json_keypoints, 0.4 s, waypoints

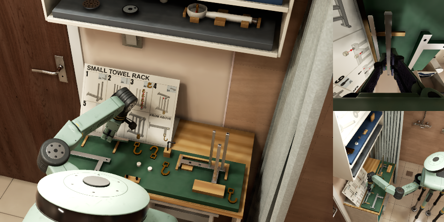R 758 222 84, 2 37 -93, -100 3 -1, 9. Base. Camera -354 -265 1375, 71 15 -69, 22 -97 1
{"arm": {"points": [756.3, 176.9, 195.8, 772.8, 221.2, 84.5, 743.8, 222.1, 84.4]}, "base": [0.0, 0.0, 0.000]}

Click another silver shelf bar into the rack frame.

{"arm": {"points": [741.0, 98.2, 257.6, 751.2, 83.7, 138.5, 731.0, 83.8, 138.5]}, "base": [-0.1, 0.0, 0.000]}
